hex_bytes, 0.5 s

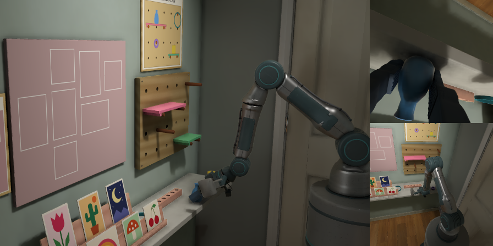R 50 643 1644, -73 64 21, -28 0 -96, 47. Base. Camera 665, 0 19 98, 100 -2 0

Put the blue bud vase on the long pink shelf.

59683C5DA7E0819829962800800800
